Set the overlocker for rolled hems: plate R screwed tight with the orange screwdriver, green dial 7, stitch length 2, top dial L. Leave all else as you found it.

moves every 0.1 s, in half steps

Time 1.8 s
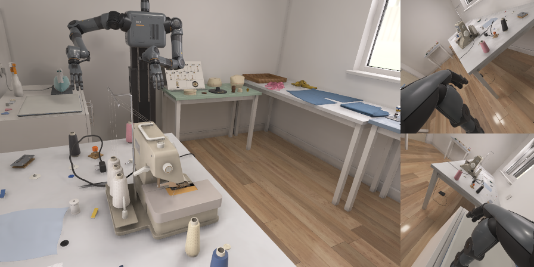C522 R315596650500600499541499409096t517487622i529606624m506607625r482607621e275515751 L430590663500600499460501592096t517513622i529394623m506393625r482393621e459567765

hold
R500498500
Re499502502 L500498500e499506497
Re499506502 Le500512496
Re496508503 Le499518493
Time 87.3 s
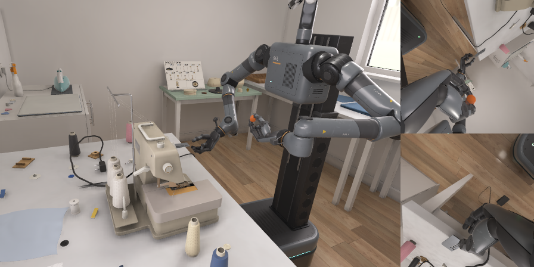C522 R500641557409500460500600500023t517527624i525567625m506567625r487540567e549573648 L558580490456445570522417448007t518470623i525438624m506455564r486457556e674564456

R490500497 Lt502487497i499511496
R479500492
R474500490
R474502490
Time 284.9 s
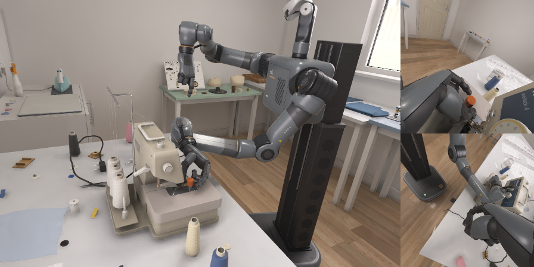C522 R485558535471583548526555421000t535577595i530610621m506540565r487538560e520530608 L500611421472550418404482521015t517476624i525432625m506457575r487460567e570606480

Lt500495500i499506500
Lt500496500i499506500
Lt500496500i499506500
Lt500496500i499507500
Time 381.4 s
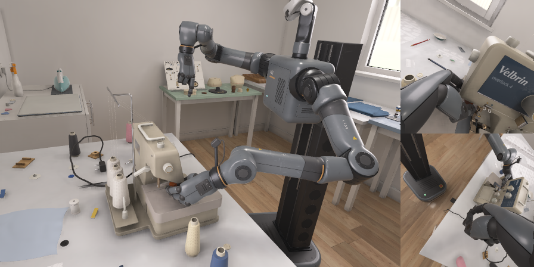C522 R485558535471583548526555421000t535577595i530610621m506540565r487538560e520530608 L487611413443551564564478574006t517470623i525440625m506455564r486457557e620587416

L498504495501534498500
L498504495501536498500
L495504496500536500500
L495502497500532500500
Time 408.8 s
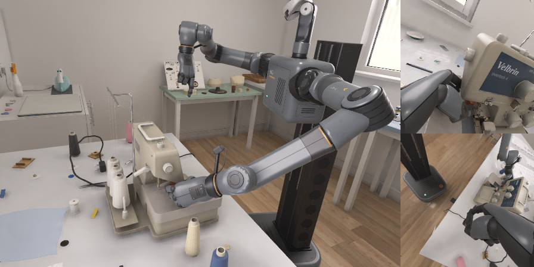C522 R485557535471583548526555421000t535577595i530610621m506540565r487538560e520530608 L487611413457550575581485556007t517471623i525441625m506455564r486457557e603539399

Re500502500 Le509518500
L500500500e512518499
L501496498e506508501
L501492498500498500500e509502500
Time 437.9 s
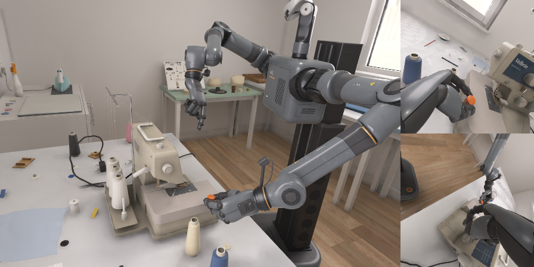C522 R493576476458590506553530421000t535577595i530610621m506540565r487538560e522505574 L515614403445545570571481568007t517471623i525440625m506455564r486458556e626533402

L504486491492500494500e520500505
L503476493494498495500e523498507
L503470499496492498500e541518511
L500470504498486499500e563548517
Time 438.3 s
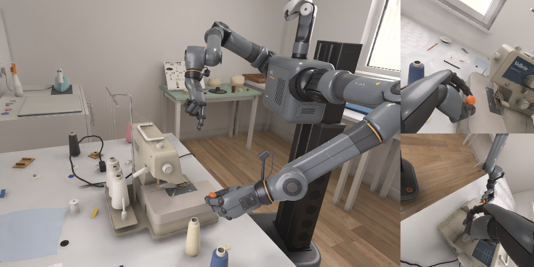C522 R493576477458590506553530421000t535577595i530610621m506540565r487538560e522505574 L516610402445550567569481570007t517471623i525440625m506455564r486458556e632534404

Re500500500 L488480506500484500500e559588520
L471494508500484500500e541614522
L459502511500484500500e516630526
L454504513500482500500
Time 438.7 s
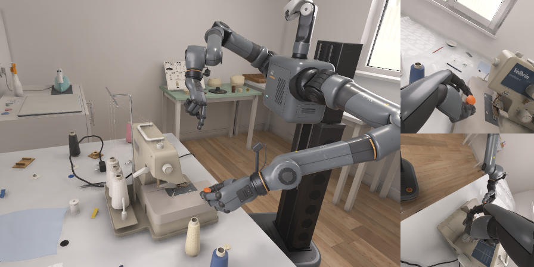C522 R494576476458590506553530421000t535577595i530610621m506540565r487538560e522505574 L510608403438551559560482578007t517471623i525440625m506455564r486458556e641556409

L454502513500482500500
L456502512500484500500
L461504512500490500500
L465506512
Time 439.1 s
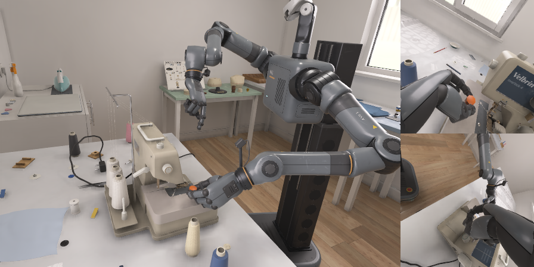C522 R493576477458590506553530421000t535577595i530610621m506540565r487538560e522505574 L501609405432550553551481584007t517471623i525440625m506455564r486458556e636576414

L479504507
hold
hold
hold
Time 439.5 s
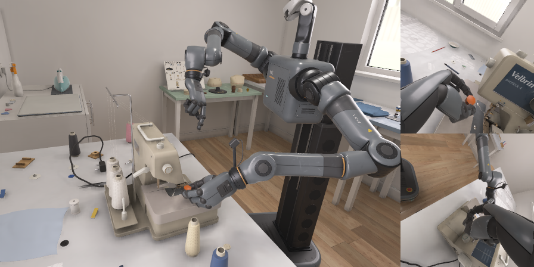C522 R493576476458590506553530421000t535577595i530610621m506540565r487538560e522505574 L498609406431551552551481584007t517471623i525440625m506455564r486458556e633578414

hold
hold
L515496496t505481494i499518492
L531492491t505484495i499516494
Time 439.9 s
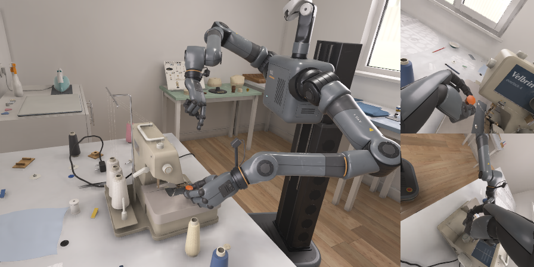C522 R493576476458590506553530421000t535577595i530610621m506540565r487538560e522505574 L500609406431551552551481584007t517471623i525440625m506455564r486458556e635578414

L543492485498506499500t504486496i499514495
L547496485497514496500t503487497i499512496
L547498485495518496500t502488497i499511496
L545496486494518495500t502489497
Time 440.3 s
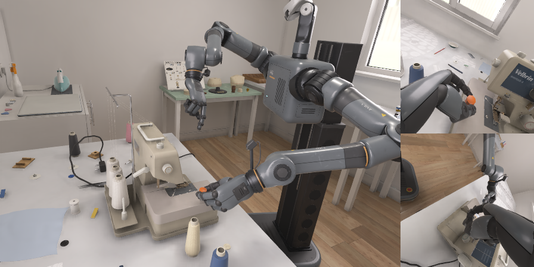C522 R494576476458590506553530421000t535577595i530610621m506540565r487538560e522505574 L510608402438554557558482579008t518472624i525440625m506455564r486458556e641563411

L541496489494518495500i499510496
L536500491497516496500i499510497
L521512493502514501500t502490498
L504526495505514503500i499509497e423406476
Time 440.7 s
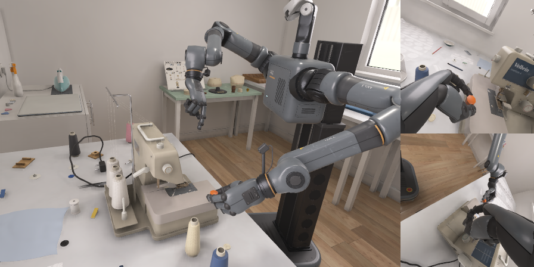C522 R494576476458590506553530421000t535577595i530610621m506540565r487538560e522505574 L517609401445555563567483573008t518472624i525440625m506455564r486458556e638538406

L497532501510512507500e429448481
L498530504515508510500e446482487
L498516504514502511500e470504492
L497506505513500511500e485510495
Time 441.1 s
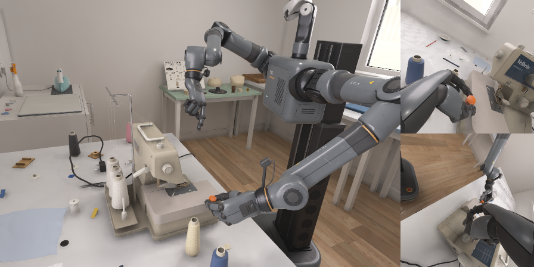C522 R493576476458590506553530421000t535577595i530610621m506540565r487538560e522505574 L516614402445544571571481567008t518472624i525440625m506455564r486458556e625531402

L496502509510500507500
L497500507506500505500
L497500505
L499500506
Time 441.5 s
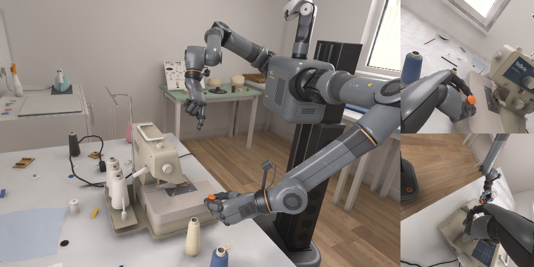C522 R493576476458590506553530421000t535577595i530610621m506540565r487538560e522505574 L515614403444540573572480567008t518472624i525440625m506455564r486458556e624533402

L500500504
hold
hold
hold
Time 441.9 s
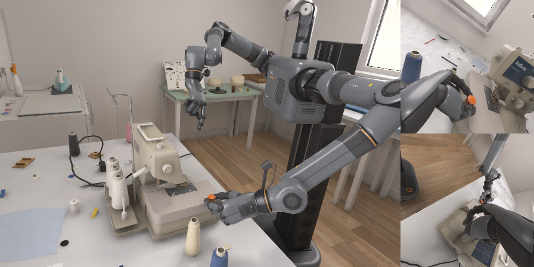C522 R493576476458590506553530421000t535577595i530610621m506540565r487538560e522505574 L515614403444540572572480567008t518472624i525440625m506455564r486458556e625533402

hold
L502498496497500496500t501490497
L503498493494500495500
L503498493490500493500
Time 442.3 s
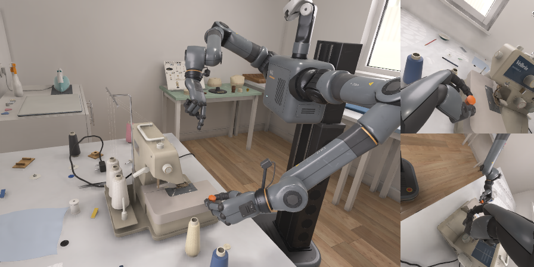C522 R493576476458590506553530421000t535577595i530610621m506540565r487538560e522505574 L516614402445544571571480567008t517472623i525440625m506455564r486458556e625532402

L503498493488500492500
L503496495492500494500e516504503
hold
hold
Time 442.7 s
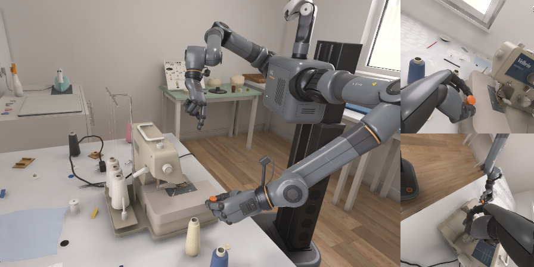C522 R494576476458590506553530421000t535577595i530610621m506540565r487538560e522505574 L516614401447549569571481568008t517472623i525440625m506455564r486458556e628533403

L499500502
hold
hold
hold
L502488501496500498500t502486497i499513495
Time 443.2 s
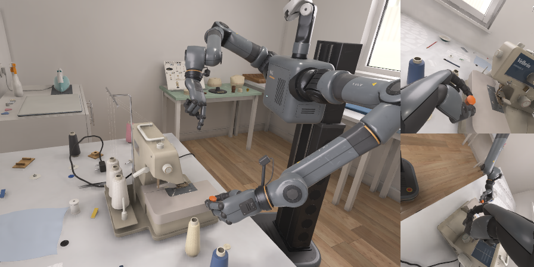C522 R493576476458590506553530421000t535577595i530610621m506540565r487538560e522505574 L516614401447549569571481568008t517472623i525440625m506455564r486458556e628533403

L499476502494498495500t502484496i499515494
L500470504494492495500
L497470505495486497500
L486480506496486498500t504484496
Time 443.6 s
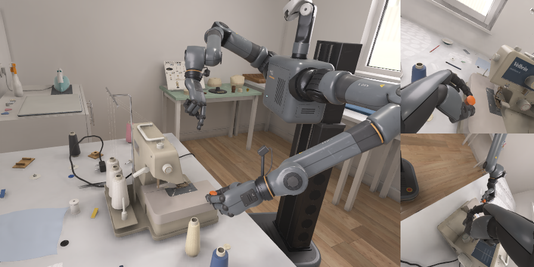C522 R493576477458590506553530421000t535577595i530610621m506540565r487538560e522505574 L516609402444553564566482573007t516472623i525440624m506455564r486458556e637537405

L471492508497488501500
L460502509499488502500e505602513
L455502511499488502500e491594514
L453502510497488501500e481590515
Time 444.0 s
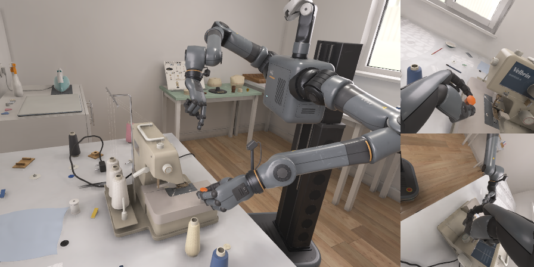C522 R493576476458590506553530421000t535577595i530610621m506540565r487538560e522505574 L508608403439554558559483579007t517472624i525440624m506455564r486458556e639558408

L455502511498488499500
L458504513
L465506512
L481504507
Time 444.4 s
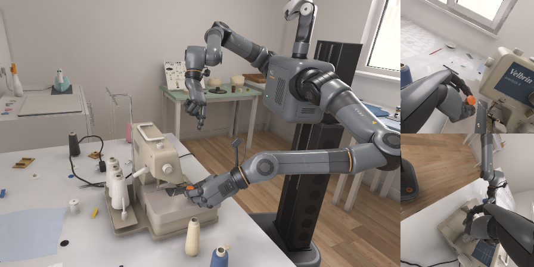C522 R493576476458590506553530421000t535577595i530610621m506540565r487538560e522505574 L499609406436554554555484582007t517472624i525440624m506455564r486458556e633571410

L495500502
hold
L502500501
hold
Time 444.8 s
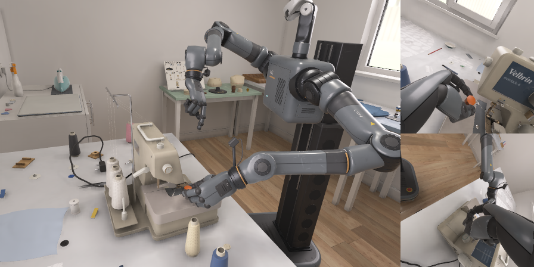C522 R494576476458590506553530421000t535577595i530610621m506540565r487538560e522505574 L498609406436554554555484582007t517472624i525440624m506455564r486458556e632571410

hold
hold
L500498500
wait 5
Le501514507
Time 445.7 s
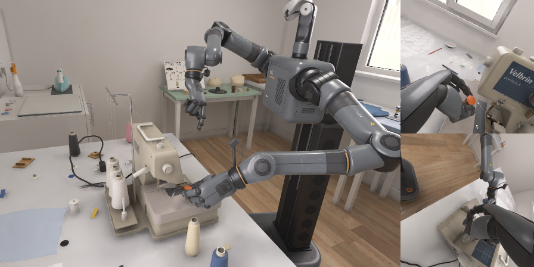C522 R493576476458590506553530421000t535577595i530610621m506540565r487538560e522505574 L498609406436554554555484582007t517472624i525440624m506455564r486458556e632571410

Le501532516
Le502544523
Le500548527
L496500498500502500500e493534519
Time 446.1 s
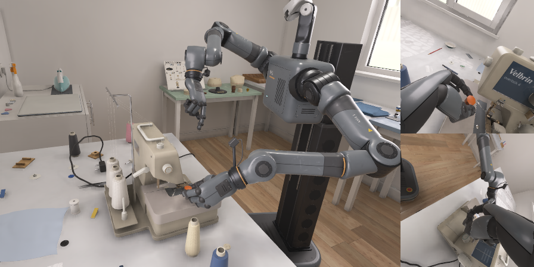C522 R493576476458590506553530421000t535577595i530610621m506540565r487538560e522505574 L498609406436554554555484582007t517472624i525440624m506455564r486458556e633579414

L484500488502512496500e476482482
L472500475501524494500e457432446
L466498468500528496500e447422443
L466500468501528498500e444450464
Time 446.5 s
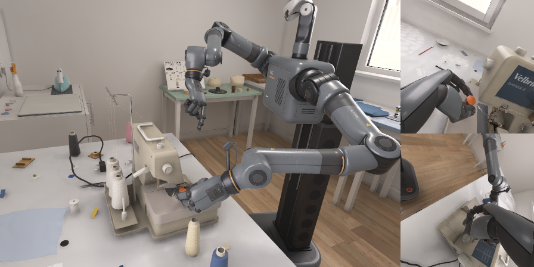C522 R493576476458590506553530421000t535577595i530610621m506540565r487538560e522505574 L493609402446556563566482573007t517472624i525440624m506455564r486458556e625570407

L467498471500526500500
L467498475500528500500
L466498479500528500500
L461500484500528500500
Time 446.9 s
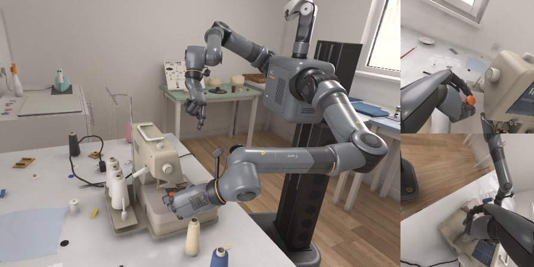C522 R494576476458590506553530421000t535577595i530610621m506540565r487538560e522505574 L487609397459555573579482558007t517472624i525440624m506455564r486458556e611571405

L463500484498520499500
L469500487498512499500
L483500494
hold
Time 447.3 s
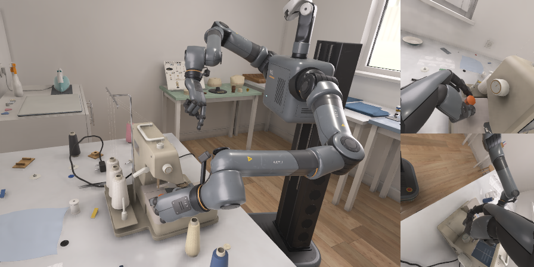C522 R493576476458590506553530421000t535577595i530610621m506540565r487538560e522505574 L480609394468556577585481549007t517472624i525440624m506455564r486458556e599573406

hold
hold
hold
L502500501
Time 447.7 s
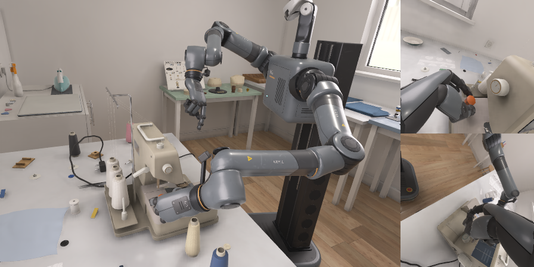C522 R493576476458590506553530421000t535577595i530610621m506540565r487538560e522505574 L480609394467556576585481550007t517472624i525440624m506455564r486458556e600573406

L514500511504494502500
L528500525507488503500
L531500537505484503500
L527498546502482501500e560474491
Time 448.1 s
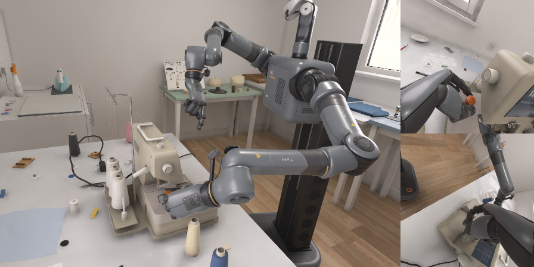C522 R494576476458590506553530421000t535577595i530610621m506540565r487538560e522505574 L485609400459553575580481557007t517472624i525440624m506455564r486458556e609572405

L519500549500482500500e550464489
L513500546500484500500
L508500539500488500500
L502498532502492501500
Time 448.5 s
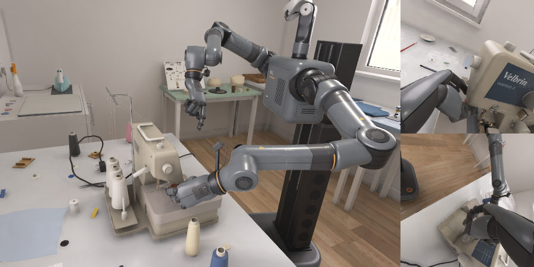C522 R493576476458590506553530421000t535577595i530610621m506540565r487538560e522505574 L488609409452553570574481565007t516471624i525440624m506455564r486458556e618566404

L499500520
L497502510
hold
hold
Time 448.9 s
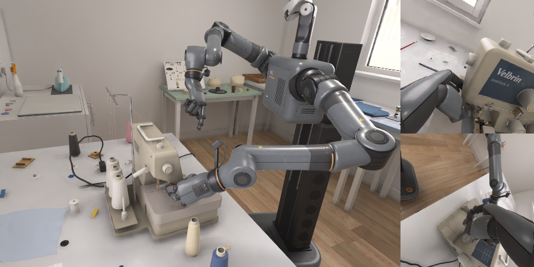C522 R493576476458590506553530421000t535577595i530610621m506540565r487538560e522505574 L487610411451553570573481566007t516472624i525440625m506455564r486458556e618567404

hold
Lt505484495
L500500500
hold
hold
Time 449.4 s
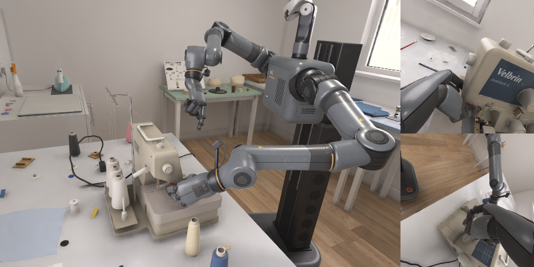C522 R493576476458590506553530421000t535577595i530610621m506540565r487538560e522505574 L487610411451553570573481566007t518472623i525440625m506455564r486458556e618567404

hold
L500504500
L500506500
L500504500
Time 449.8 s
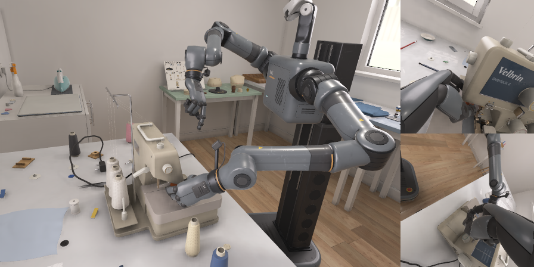C522 R493576476458590506553530421000t535577595i530610621m506540565r487538560e522505574 L487610411451553570573481566008t518472623i525440625m506455564r486458556e618567404

hold
L502502501
Lt502483495i499514495
hold
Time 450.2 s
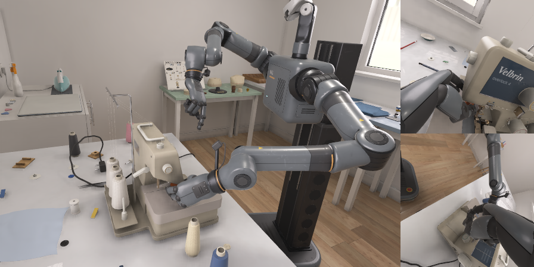C522 R493576476458590506553530421000t535577595i530610621m506540565r487538560e522505574 L487610411451553570573481566007t518472623i525440625m506455564r486458556e618567404

L500502500
hold
hold
L500502500500498500500
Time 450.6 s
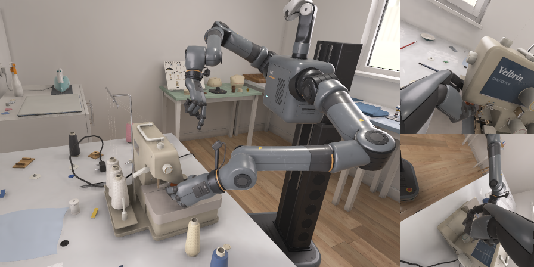C522 R494576476458590506553530421000t535577595i530610621m506540565r487538560e522505574 L487610411451553570573481566007t518472623i525440625m506455564r486458556e618567404

hold
L498504499500504500500e494488495
L498504499500508500500e489478490
L499504497498500499500e496484494
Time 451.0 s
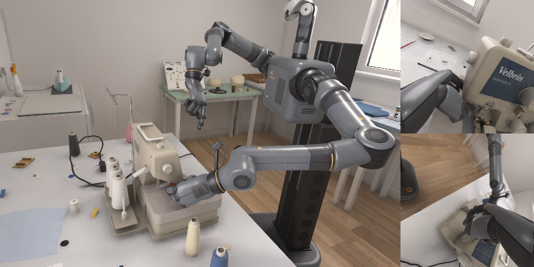C522 R494576477458590506553530421000t535577595i530610621m506540565r487538560e522505574 L487610411452552571574481564007t518472623i525440625m506455564r486458556e617565403

L500502500498492499500e504496500
hold
hold
hold
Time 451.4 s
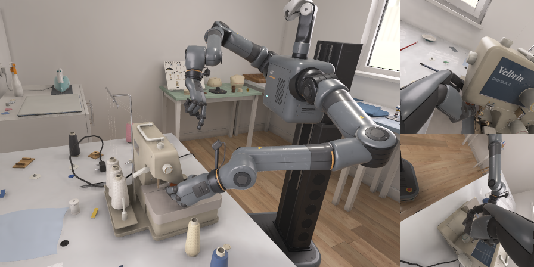C522 R494576477458590506553530421000t535577595i530610621m506540565r487538560e522505574 L487610411450553569572482567007t518471623i525440625m506455564r486458556e618565403

hold
Lt502484495
hold
hold
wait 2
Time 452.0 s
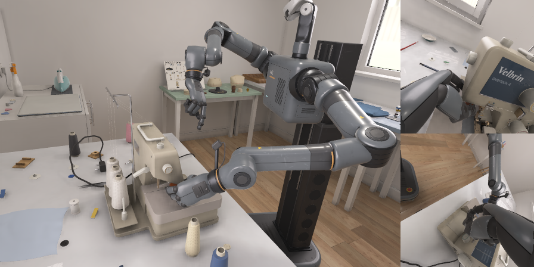C522 R494576476458590506553530421000t535577595i530610621m506540565r487538560e522505574 L487610411450553569572482567007t518471623i525440625m506455564r486458556e618565403

L497504501501506498500
L498504499500510500500e485478490
L499504497500502500500e492484494
L500502500500492500500e503494499
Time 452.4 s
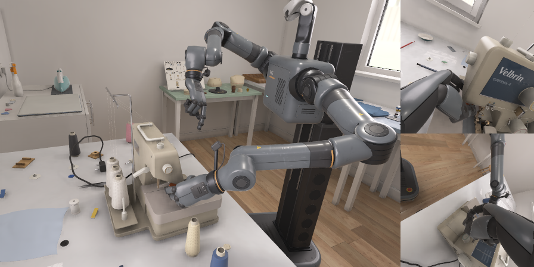C522 R494576476458590506553530421000t535577595i530610621m506540565r487538560e522505574 L487610410452553570574482564007t518471623i525440625m506455564r486458556e616562402

Le504498500
hold
hold
hold
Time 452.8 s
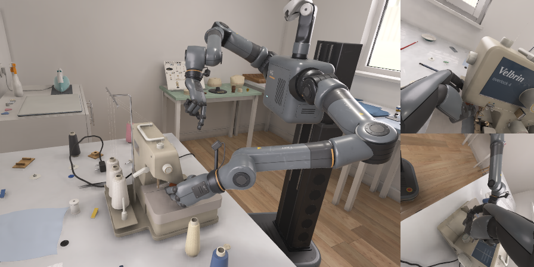C522 R494576476458590506553530421000t535577595i530610621m506540565r487538560e522505574 L487610411450553569572481567007t517471623i525440625m506455564r486458556e617562402

hold
hold
hold
L497502501501506498500t502485496
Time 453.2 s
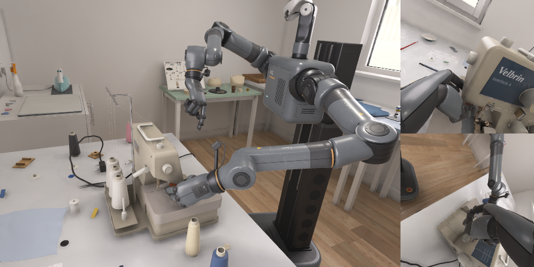C522 R494576476458590506553530421000t535577595i530610621m506540565r487538560e522505574 L487610411450553569572481567007t517471623i525440625m506455564r486458556e617561402

L496502498500508500500e482472491
L497502496498500499500e492476494
L500502500498492499500e503494499
L501502503500494500500
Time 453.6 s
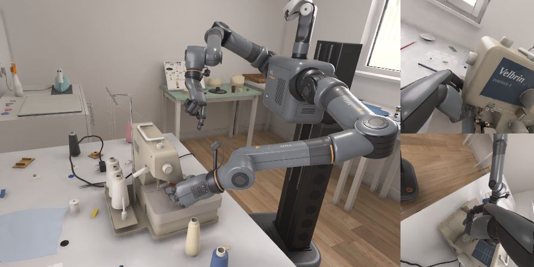C522 R494576477458590506553530421000t535577595i530610621m506540565r487538560e522505574 L486611411451553569573481566008t517472623i525440625m506455564r486458556e615557401

hold
hold
hold
hold
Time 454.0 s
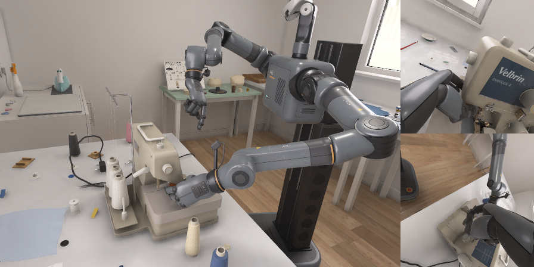C522 R494576476458590506553530421000t535577595i530610621m506540565r487538560e522505574 L486611411450553569572481567007t517472623i525440625m506455564r486458556e615557401

L500502500
L502504501
L501504503500502500500
L501504503500504500500
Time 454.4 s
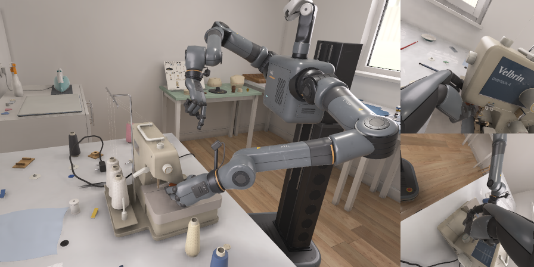C522 R494576476458590506553530421000t535577595i530610621m506540565r487538560e522505574 L486611411450553569572481567007t517472623i525440625m506455564r486458556e615557401

L501504498500504500500
L502504496501504498500
L501504498501500498500
Le498496499
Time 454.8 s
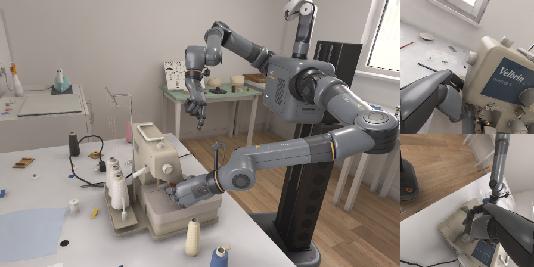C522 R494576477458590506553530421000t535577595i530610621m506540565r487538560e522505574 L487611410452552570574481565007t517472623i525440625m506455564r486458556e614554400

L502502501500498500500
hold
hold
hold
hold
